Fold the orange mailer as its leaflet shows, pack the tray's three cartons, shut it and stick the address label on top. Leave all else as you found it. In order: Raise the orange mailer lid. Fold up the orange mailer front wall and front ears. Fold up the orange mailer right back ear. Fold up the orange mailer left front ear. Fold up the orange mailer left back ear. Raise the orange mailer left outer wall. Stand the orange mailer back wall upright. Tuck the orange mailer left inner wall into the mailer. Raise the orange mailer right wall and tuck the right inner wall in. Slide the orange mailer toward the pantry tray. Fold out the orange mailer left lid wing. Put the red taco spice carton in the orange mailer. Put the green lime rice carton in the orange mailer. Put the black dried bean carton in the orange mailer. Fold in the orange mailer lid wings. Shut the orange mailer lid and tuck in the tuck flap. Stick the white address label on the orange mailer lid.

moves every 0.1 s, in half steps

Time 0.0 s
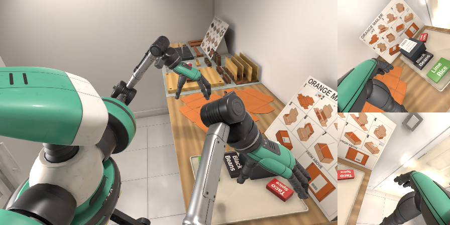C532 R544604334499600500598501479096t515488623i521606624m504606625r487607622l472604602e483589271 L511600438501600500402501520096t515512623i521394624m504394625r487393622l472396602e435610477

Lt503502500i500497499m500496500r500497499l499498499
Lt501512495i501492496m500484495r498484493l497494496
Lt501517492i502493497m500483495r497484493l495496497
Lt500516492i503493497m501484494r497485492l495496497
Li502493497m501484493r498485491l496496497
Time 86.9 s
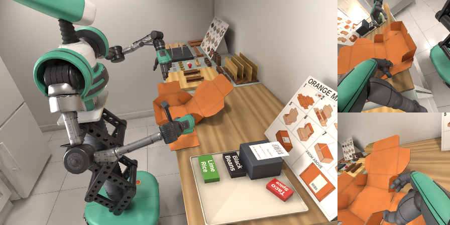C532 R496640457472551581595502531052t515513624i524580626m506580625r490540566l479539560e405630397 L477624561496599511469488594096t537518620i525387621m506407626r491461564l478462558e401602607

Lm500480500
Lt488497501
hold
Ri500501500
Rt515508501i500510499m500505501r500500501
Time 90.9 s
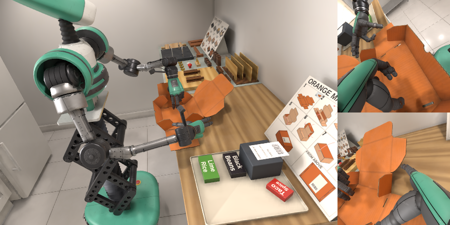C532 R507652462466550580594512533096t528474617i527643597m504653602r492523594l477532585e417630403 L490650511495598517478482596051t515486624i524421625m506421625r490460566l479461559e428617579

R507518518499496502500t486497498r500499494l497493490 L499558502t500501500i500499500
R504518518499496502500r500500495l498494490 L500544500
R500518517499496502500r500500495l498497493 L500532500
R500514517500496503500t499498499r500500495l498499494 L500524500
R499512514500496500500r500500495l498501496 L499518502
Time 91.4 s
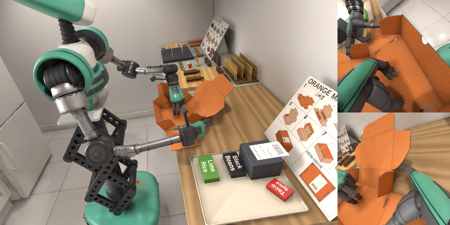C532 R507657466462549578592514536096t517469614i527643597m504653602r492523586l476525573e420630406 L490659511496599517477483596051t515487624i524421625m506420625r490460566l479461559e425620578

R500508510500498500500r500501495l498501496 L498518503
R501506506r500501495l498501496 L499518504m501499501
Rr500501495l499501496 Li500497501
Rr500501495l499502496 Li500496501
Rr500501495l499502497 Li500495501
Rr500501496l499502497 Lm500497501
Rr500502496l499502497 Li499494501
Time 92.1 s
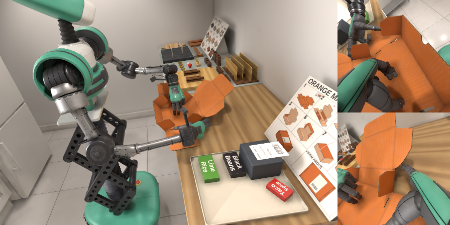C532 R507658467462550578592513537096t517471616i527643597m504653602r492525574l474529562e421631407 L490659511497599515477485596050t515487624i524423625m506421625r490460566l479461559e425620578

Rr500502496l499502497 Li499493501m500497501
R504502501r500502496l499503497 Lm501496501
Rr500502496l499503497 Li500492501
Rr500502496l499503497
R503500500r499502496l499503497
Rr499502496l500503497 Li499491500
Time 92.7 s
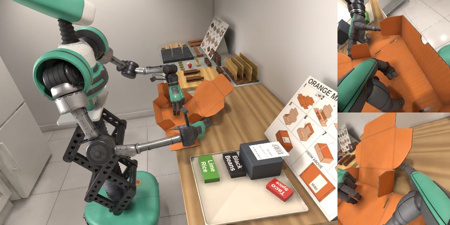C532 R507658467461550578592513537096t517471616i527643597m504653602r491529568l473533557e421631407 L490659511496599515477485596051t515487624i524422625m507420625r490460566l479461559e425620578

R502502504500498500500r499503496l500503498 Lm500496501
R499504514500496500500r500503497 L499520504
R495506526500494500500r500503497 Li499491501
R492508534500492500500r500503497 Li499490501
R487506528501494496500r500503497
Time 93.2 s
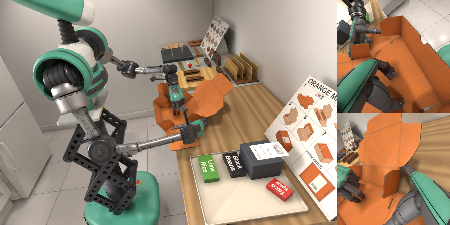C532 R505659472458550576590513541096t517471616i527643597m504653602r491534562l473536554e422631409 L490659511497599515478485596051t515487624i523421625m506420625r490460566l479461559e425620578

R479502515502498491500r500503497
R472500502502502487500r500503497 Li500489501m501496502
R468498496503502485500
R468500496505502484500i500500501
R470502498505504486500i500499502 Li500488500
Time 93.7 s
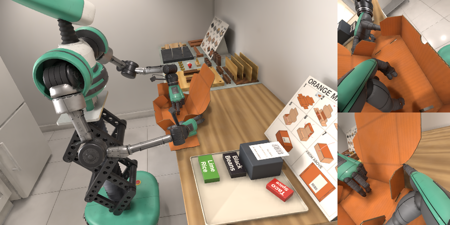C532 R499659473465552577591502540096t517471616i527645596m504653602r490538559l473536554e413634407 L490659511497599515478485596051t515487624i524421626m506420625r490460566l479461559e425620578

R467504498505506486500i500498503
R466506500504506488500i500496504
R472508504504508491500i500500499 Li499487500
R485506511505512496500i501503496
R493504512504514501500i501501497
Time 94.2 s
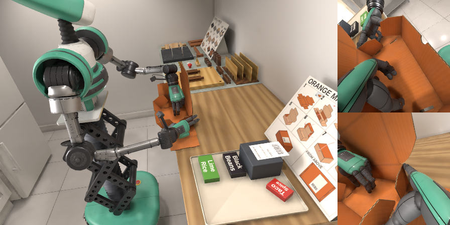C532 R491659474477552582594492532096t517471615i527647593m504653602r490538559l473536554e400636408 L490659511497599514477485596054t515487624i524416626m507420626r490460566l479461559e425620578

R498502513502514501500i501498501 Li500492500
R499502514502514501500t501497498 Li500495500m500496500
R501504518503516502500i501495506 Li500496500
R506506519501516506500t504499499i501496506 Li500496500m499495500
R511506515498512509500t505500500i500496506 Li500496500
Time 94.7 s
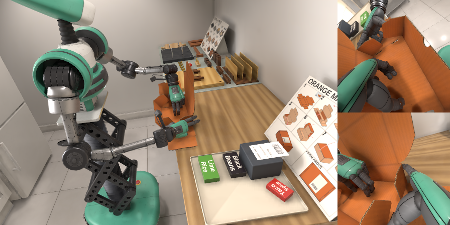C532 R492660476484551585597493522096t514467612i528643597m504653602r490538559l473536554e395636409 L490659511497599514477485596053t515487624i523418625m507419625r490460566l479461559e425620578

R513508512500506510500t506502502i499496506
R507510510500504510500t507505504i498497504
R503510510498504509500t504505504i499502497l503500501 Li501496501m500496501
Rt504506505i499505494l503501502 L498520506506500502500m500497501
R502510511501502506500l503501503
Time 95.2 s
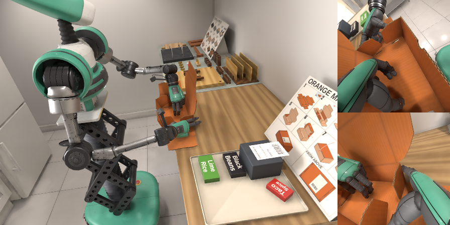C532 R493660476482551584598500521096t512467612i526644597m504653602r490538559l476536555e397636409 L490659511497599515477485596053t515487624i523418625m506419625r490460566l479461559e425620578

Rt505507506i500505494l502502503
Rt507508506i502504494l502502503 Li501496501
Rt508508505i503504494l501502502 Li501497501
hold
Lm500498500
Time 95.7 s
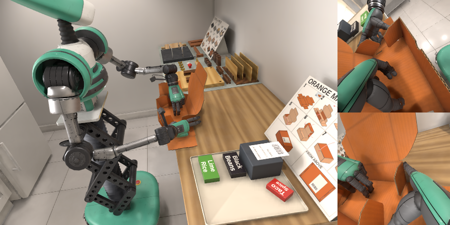C532 R493660476481552584598500522096t511468613i528650588m504653602r491538559l479538555e398636409 L490659511497599514477485596053t515487624i523419626m506418626r490460566l479461559e425620578

Rt505501501i499495506l501500498
Rt505504503i498490513m500491509l502500498 Li501497500m500499500
Rt505506505i497492511m500486513l502500497 Li502498500
Rt505506505i497496505m500486512r499500500 Lm501500500
Rt505505504i499498502m500487509l501501501
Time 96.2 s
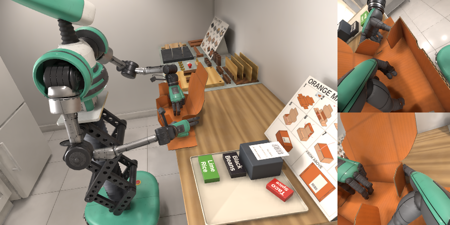C532 R494660476482551584598500521096t512471615i524645596m504639615r491537558l481538552e398636409 L490659511497599514477485596053t515487624i524419625m507418625r490460566l479461559e425620578

Rt504499500i501498502m500490506l499501503 Lm500500501
R496514509i503501499m500491505l498501505 Lm500501501
Rt503500501m500493503l497500505
Ri503502498m500494502l497500505 Li500498501
Rt504506504i501500500m499494502l499500501
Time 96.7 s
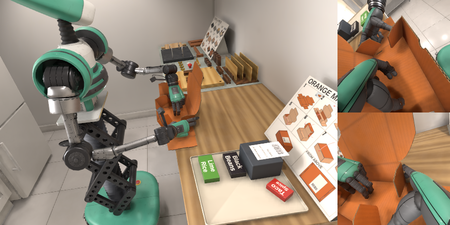C532 R493660476483551584598500520096t511472615i526645596m504629620r490537559l479537555e397636409 L490659510497599515477485596053t515487624i524419625m507419625r490460566l479461559e425620578

Ri499498503m499492503l501501500 Lm500501501
Rt504504503i498497504m499490504l502501499
Ri498496504m499488504 Lm500501500
Rm500486505l502501500
Rt504503502m501486505l501501501 Li501498500
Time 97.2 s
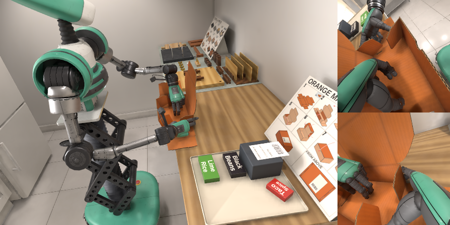C532 R494659476482551584598500521096t511472616i523640602m503621622r491538559l481538553e398636409 L490659510497599514477485596052t515487624i524420626m506419625r490460566l479461559e425620578

hold
Rt500499499i500502498m500503499l498500502
R496516509502502504500t500496497i501505495m500516492l497499503 L497520508
Ri501507492l497500504
Rt500498499i501505494m500515491l497500505 Lm499501501
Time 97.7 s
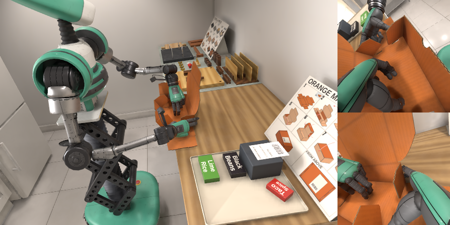C532 R493660476484552584598500519096t511468613i524643598m503633617r490537559l479537554e397636409 L490659510497599514477485596052t515487624i524419625m507420625r490460566l479461559e425620578

Rt500500501m500514489l499501505
Rt501501501i500497503m500510492l500502504 Li501498501
Ri500494507m500507495l501502503 Li501498501
Rt501498499l501502501
hold
